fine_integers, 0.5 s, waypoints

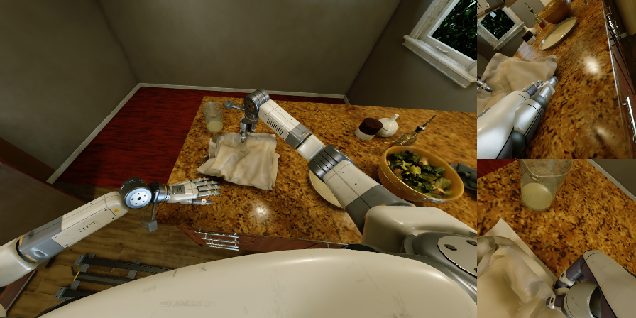R 644 -115 1051, -35 17 -92, 93 -7 -37, 0, tips 14 42 126, 19 54 127, 3 49 126, -13 47 122, -28 49 109. L 382 113 1001, 5 -15 -99, -23 96 -15, 30, tips 56 -104 74, 27 -144 97, 4 -154 102, -18 -145 97, -40 -123 85. Base. Head -9 53. Camera 123 -11 1597, 59 -10 -80, -16 -99 0
64420,-11459,105059,-20531,-18468,2060,0,1416,4239,12555,1936,5435,12667,286,4869,12583,-1274,4700,12204,-2771,4890,10919,38156,11320,100057,-3630,30791,-2361,2962,5575,-10407,7412,2662,-14372,9673,407,-15365,10203,-1774,-14534,9707,-3986,-12287,8529,0,0,0,-1587,9261

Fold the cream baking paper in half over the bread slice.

62403,-11534,108229,-20711,-18408,1666,0,1679,6374,11759,1942,3775,12023,415,4244,12250,-1275,4697,12205,-2795,4890,10885,33696,1875,97876,-6324,30545,-1455,2929,5585,-10374,7396,2657,-14370,9676,484,-15318,10163,-1781,-14554,9686,-3992,-12284,8533,4,-1,4,-1608,9261
